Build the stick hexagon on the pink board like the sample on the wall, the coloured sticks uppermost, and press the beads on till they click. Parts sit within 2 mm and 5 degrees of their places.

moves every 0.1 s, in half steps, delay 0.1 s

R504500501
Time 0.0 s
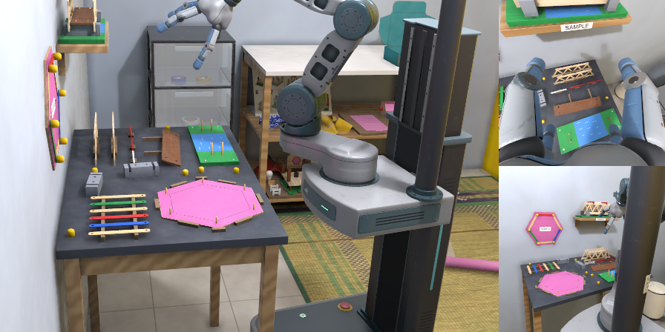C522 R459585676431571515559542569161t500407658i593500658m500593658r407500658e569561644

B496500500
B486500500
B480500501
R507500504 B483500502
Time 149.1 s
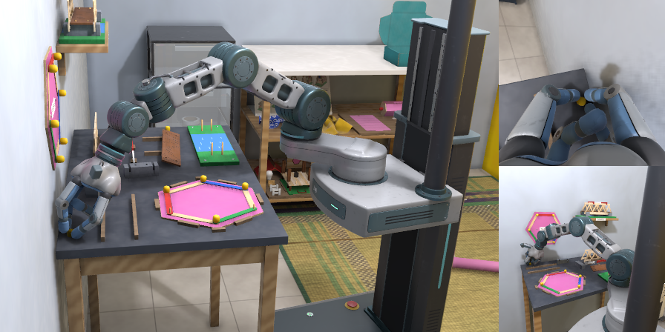C522 R410663548459583462429497571019t500482657i520500657m500520658r524500598e494587615

hold
R504500501
Rt500500501
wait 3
Rt500499499m500498500
Rt500498500
hold
Rt500499500m500498500
Rt500501500m500498500
hold
Rm500498500
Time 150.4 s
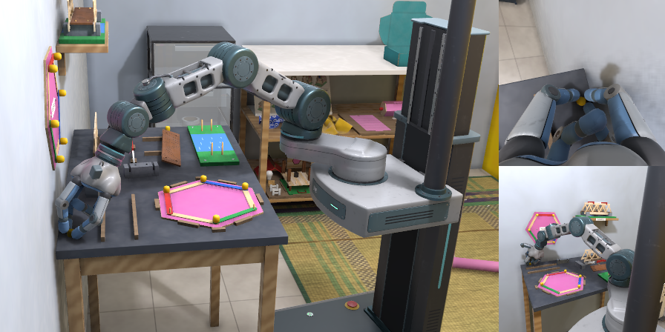C522 R410663548459583462429497571017t500482658i520500657m500517658r524500598e494587615

Rt500501500m500498500
Rm500498500
Rm500497500
Rt500500499m500497499
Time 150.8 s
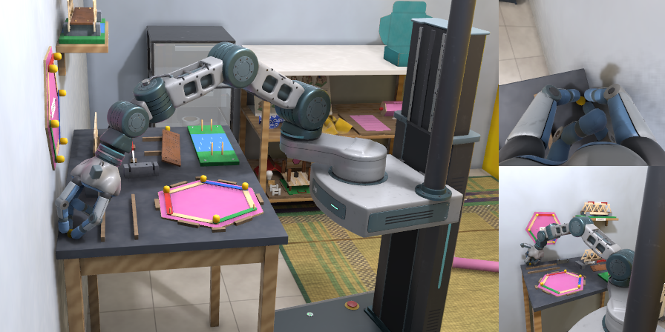C522 R410663548459583462429497571014t500482658i520500657m500516658r524500598e494587615

Rm500496499
Rt500499499m500496498
Rm500496498
hold
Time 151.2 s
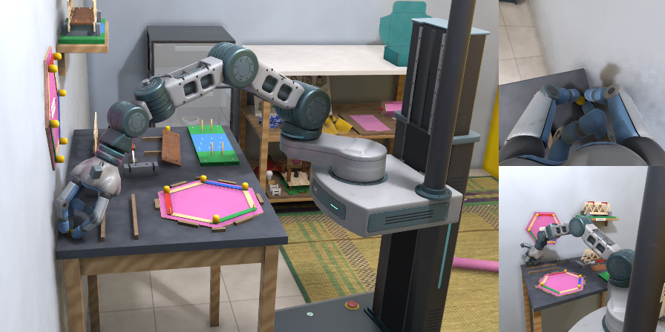C522 R410663548459583462429497571013t500481657i520500657m500513658r524500598e494587615

Rt500502501
hold
hold
Rt500503500
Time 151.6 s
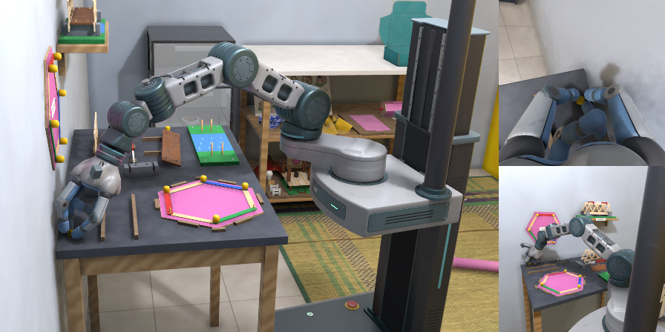C522 R410663548459583462429497571013t500481658i520500657m500513657r524500598e494587615

Rt500504499
Rt500504498
Rt500501499
R504500501t500499499
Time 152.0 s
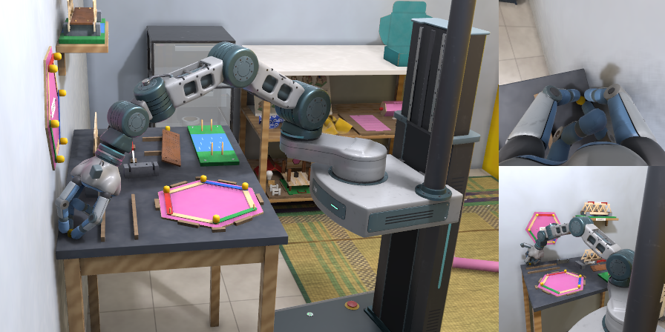C522 R410663548459583462429497571012t500483658i520500657m500514658r524500598e494587615

R505492504t500498500
R510480507t500498499
R521462515500502500500t500500499
R533450523500506500500t500502499
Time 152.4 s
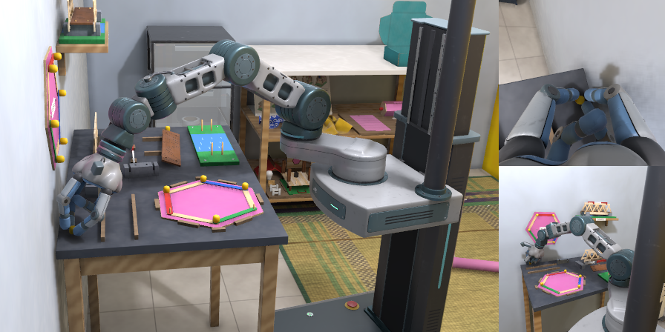C522 R411660549459583462429497571014t500480658i520500657m500512657r524500598e495585616

R551446532500510500500t500504499
R569452542501514498500
R582464546503518499500
R588476548503522499500
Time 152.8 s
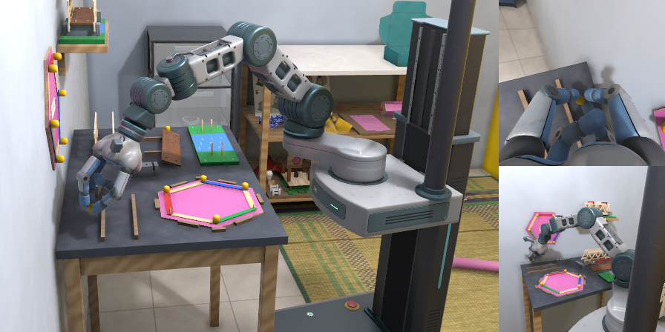C522 R422650556456583465435498576012t500481657i520500657m500513657r524500598e504575622

R592490547503522499500
R594496548503522499500
R593504546502522501500
R589510542500520500500e552484522
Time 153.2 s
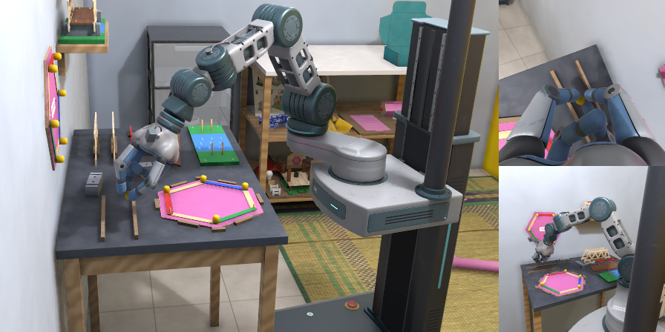C522 R441648566451583473448497585012t500482657i520500657m500513657r524500598e520565630

R580518539500516500500e542492519
R568522536500514500500
R551528524503510499500
R536530518503506499500
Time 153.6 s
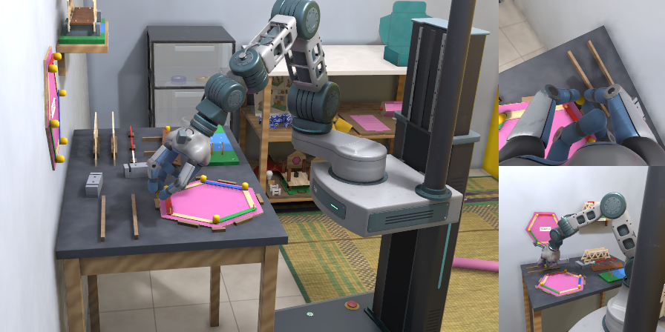C522 R456651574448582478458497591012t500482657i520500657m500513657r524500598e531562636

R522528511
R515522507
R507514504500500500500
hold
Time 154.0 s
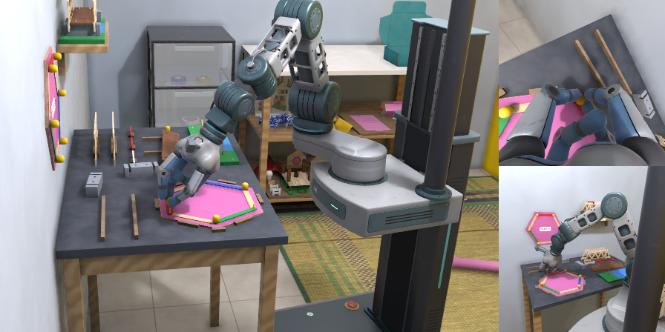C522 R460656576448583480459496591012t500482657i520500657m500513657r524500598e533561636

hold
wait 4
R504502499
R504504499
hold
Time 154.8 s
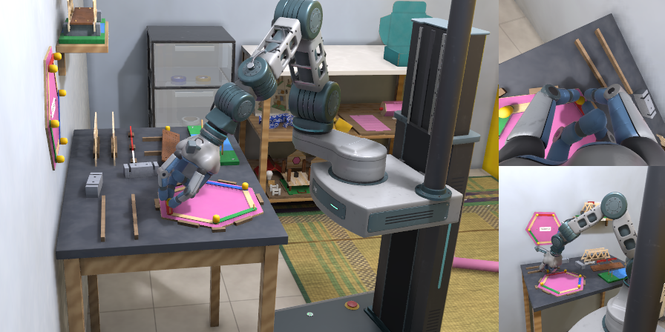C522 R460656576448583480459497591012t500482657i520500657m500513657r524500598e533562635

R503504499
R502506501
R502506501
R502508501
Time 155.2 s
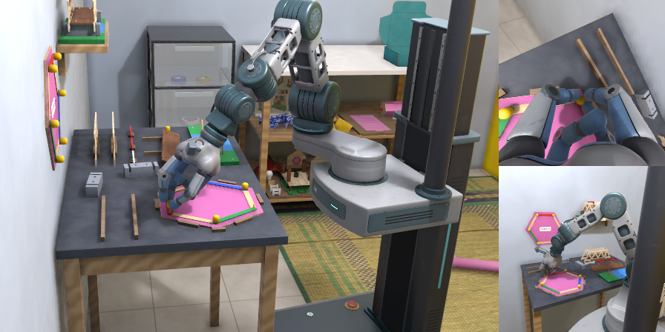C522 R460657575448583480459497591012t500482657i520500657m500513657r524500598e533562635

R502508501
R502508501
R504508501
R504506501
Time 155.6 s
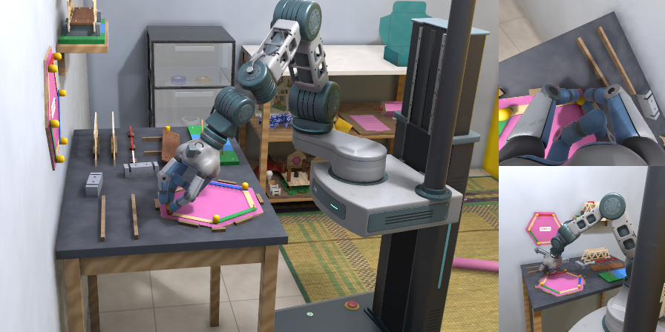C522 R460659575448583480459497591012t500482657i520500657m500513657r524500598e532562634

hold
Rt500501500
hold
Rt500501501
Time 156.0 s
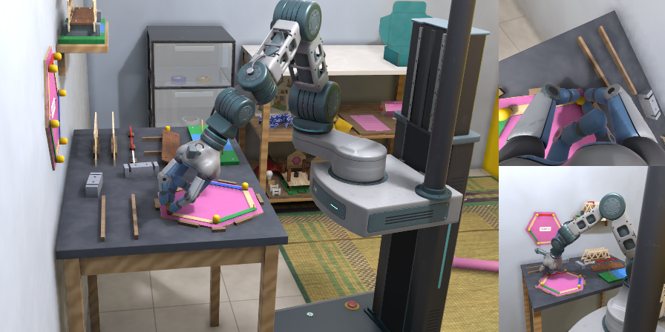C522 R460659576448583480459497591013t500481658i520500657m500513657r524500598e532562634

Rt500502500
Rt500503500
Rt500504498
hold
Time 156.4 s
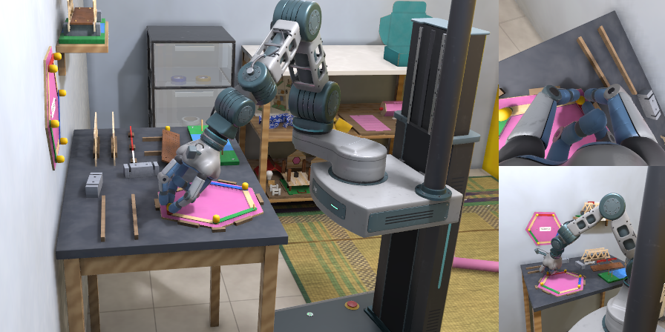C522 R460659575448583480459497591012t500482659i520500657m500513657r524500598e532562634

hold
Rt500499499m500502500
Rt500498499
Rt500498500m500502500
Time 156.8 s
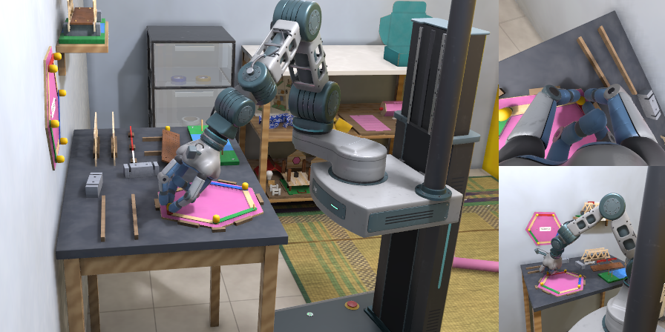C522 R460659575448583480459497591014t500482657i520500657m500515658r524500598e532562634

Rm500502500
Rt500500501
Rt500501500m500502500
Rm500502500
Rt500501500
Rm500502500
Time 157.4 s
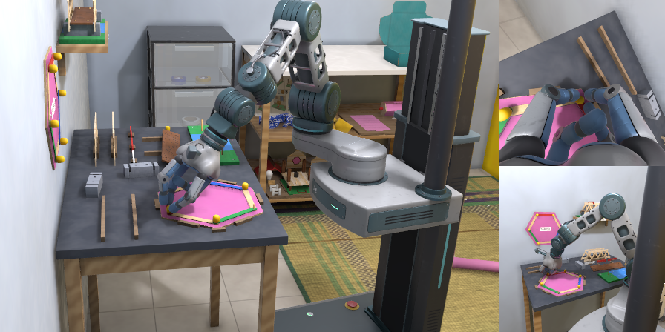C522 R460659575448583480459497591018t500481657i520500657m500518658r524500598e532562634

Rm500502500
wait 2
R503502499
hold
R504498499501500498500
R506494502501500496500
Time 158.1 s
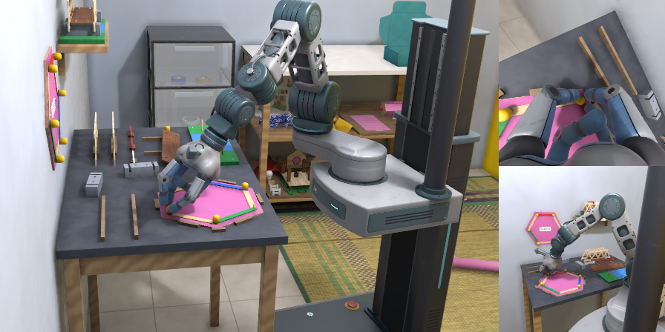C522 R460659575448583480459497591019t500482658i520500657m500520658r524500598e532562634

R509494505502500492500
R512496508504500487500
R514496509503500484500
R515496507503500482500
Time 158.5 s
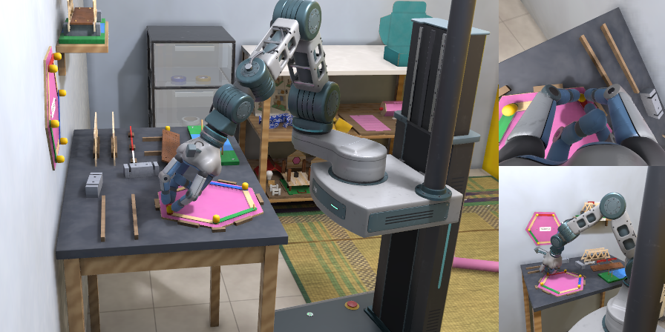C522 R462658576453586481459497591019t500482658i520500657m500520658r524500598e532562635

R511498505505500485500
R506502502504498487500
R504506501
R501508503
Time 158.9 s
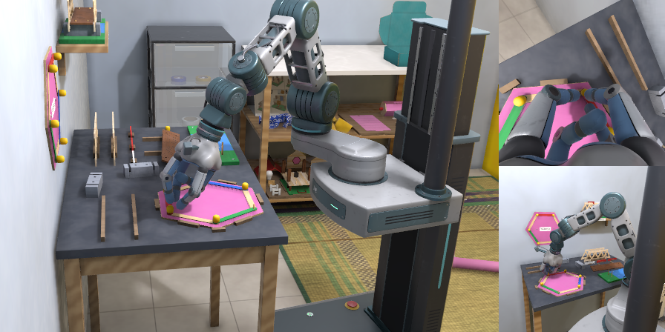C522 R464658577463591483458499591019t500482658i520500657m500520658r524500598e530561636

R502510501
R502514501
R502516501
R503520503
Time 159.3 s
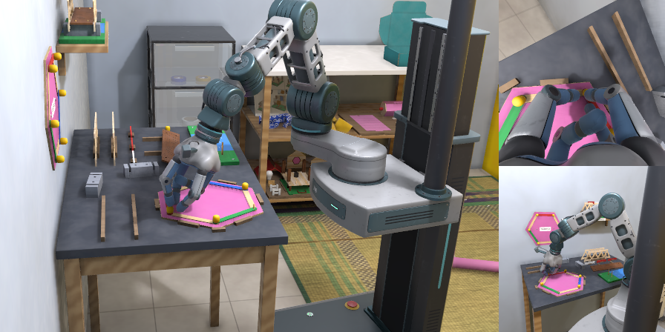C522 R464660577464592483458500591019t500482658i520500657m500520658r524500598e530562635

R503522503
R503522503i497500500
R503524503i495500500
R503526503i493500499
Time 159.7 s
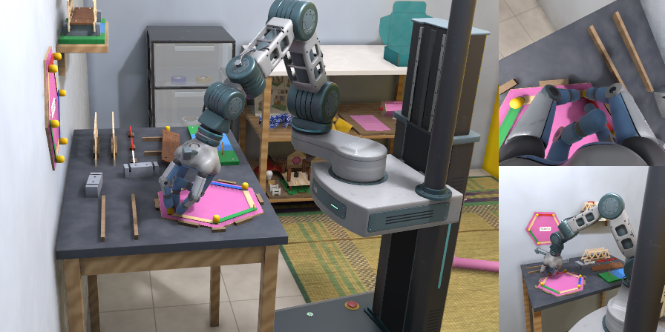C522 R464661577462591482458500591019t500482658i522500658m500520658r524500598e529562635

R505528504i492500499
Ri491500499
Ri491500500
R507528504504500493500
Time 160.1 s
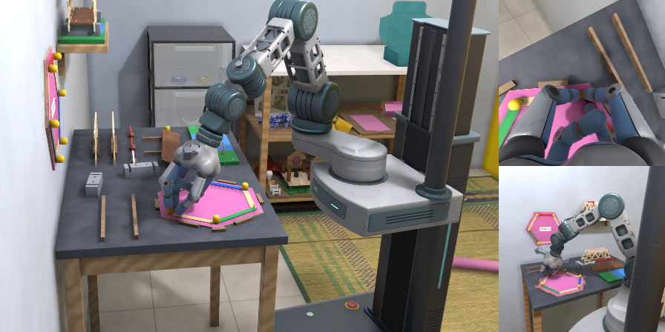C522 R463661576461590482458500591019t500482658i520500657m500520658r524500598e529562635

Ri492500500
R508510507i493500499
R513476510i493500498
R514450523504502495500i493500496
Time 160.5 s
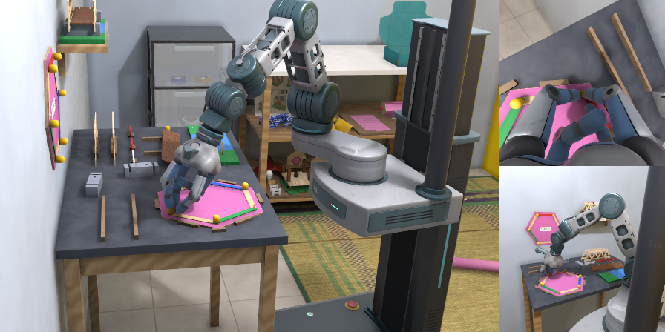C522 R464660577462591482458500591019t500482658i521500660m500520658r524500598e530562635

R510438541501506496500i498500497
R505452566501510496500i503500499
R495468589501514496500i505500501
R491482604501518496500i504500501
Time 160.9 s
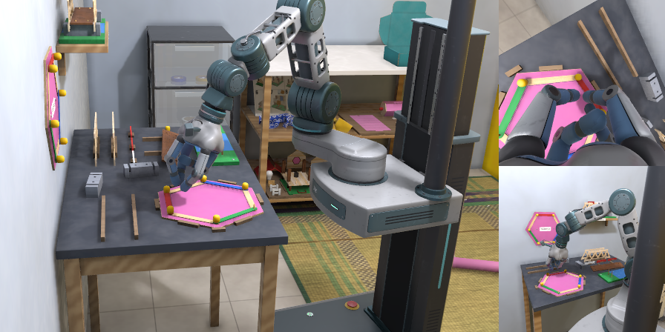C522 R466649587464592485463500593019t500482658i516500656m500520658r524500598e535558643

R489492610501520496500i503500501
R486498611501522496500
R485500610501522496500
R483502610501524498500
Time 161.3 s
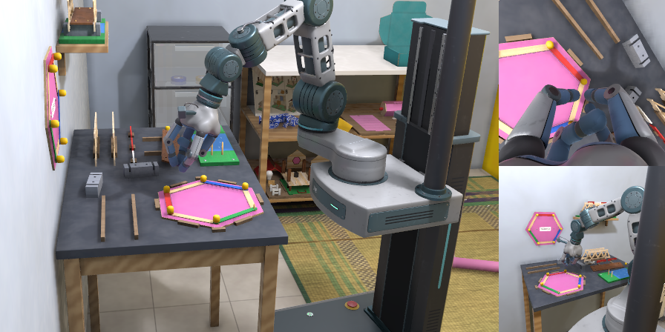C522 R463647610464593491477501597019t500482658i519500657m500520658r524500598e540556654

R483502610501524498500
R485500608501524498500
R485502608503526499500
R485502610503526499500e494510519
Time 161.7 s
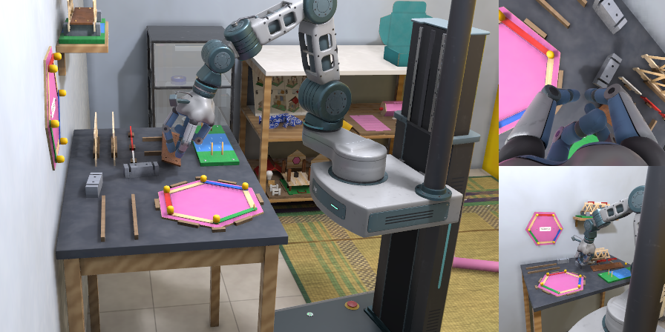C522 R459647633465594497494501600019t500482658i520500657m500520658r524500598e544555661

R485502610503526499500
R485500610502526501500
R483502608502528501500
R485502608502528501500
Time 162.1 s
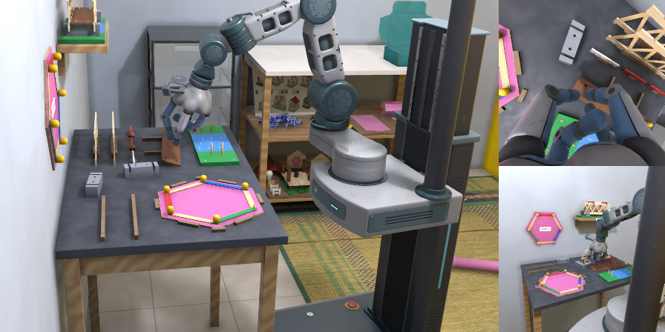C522 R456647656466594504513500599019t500482658i520500657m500520658r524500598e545556666

R485500608501526503500
R485500608501524503500
R485500610501524503500
R485502608501524504500
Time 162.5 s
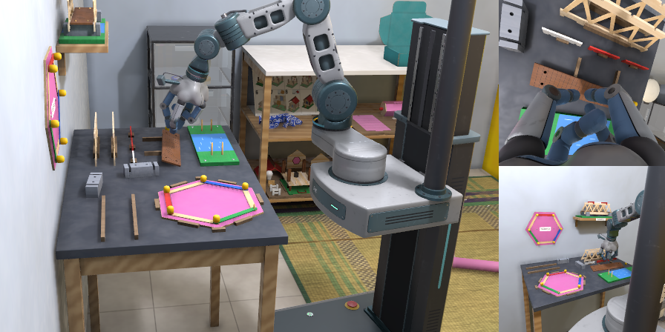C522 R453647679467594511531500595019t500482658i520500657m500520658r524500598e543557670

R483502608503522505500e470520528
R483502608503520505500
R484506606501520503500
R484510600501518503500
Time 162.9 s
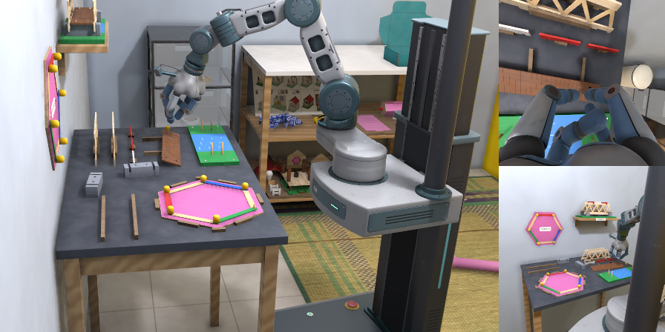C522 R449647702467593517546500589019t500482658i520500657m500520658r524500598e539560676

R483514587501514503500
R486520571501512503500
R488528553501508503500
R490528532501504503500
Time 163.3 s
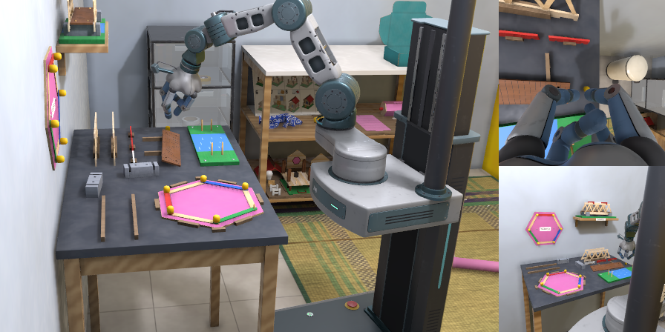C522 R446651719468592521554500584019t500482658i520500657m500520658r524500598e533564683

R495526515
R496518505
hold
hold
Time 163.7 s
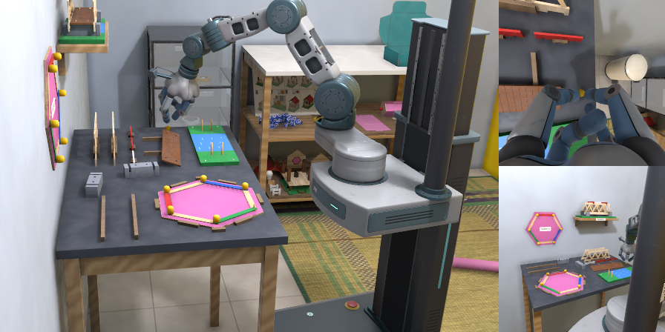C522 R444655722468592521555500583019t500482658i520500657m500520658r524500598e529567685

hold
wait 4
R500506500503502499500
R499510502
R496516501503502499500
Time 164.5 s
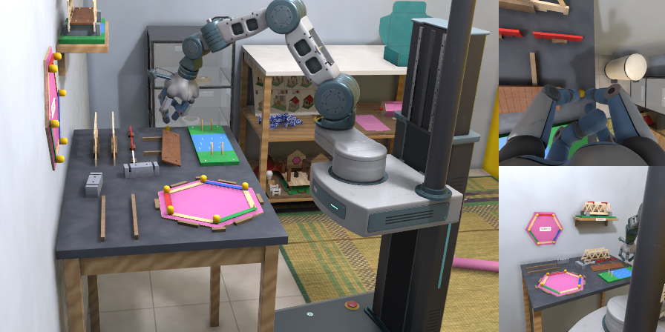C522 R444656722468592522556499583019t500482658i520500657m500520658r524500598e529567685

R494522505503502499500
R492526504503500499500
R494526505503500499500
R496522505503502499500
